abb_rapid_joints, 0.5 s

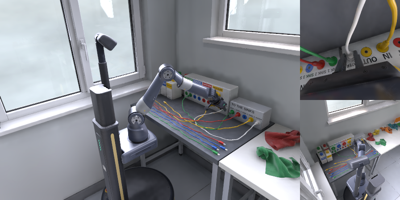R joints 32 41 75 41 32 -60, 640 -273 58, 68 -1 -73, 2 100 1, 25. Torso joints 369. Base. Camera -576 -1112 812, 51 75 -42, 81 -59 -6
MoveAbsJ [32.3,41.3,74.9,41.3,32.5,-60.0], vmax, fine, tool0;
g_MoveTo 24.6;
Set_torso [368.9];
Set_base [0.0,0.0,0.0];

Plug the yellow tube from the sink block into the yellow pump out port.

MoveAbsJ [32.7,40.2,75.9,41.5,32.8,-60.4], vmax, fine, tool0;
g_MoveTo 27.9;
Set_base [0.2,0.0,0.0];
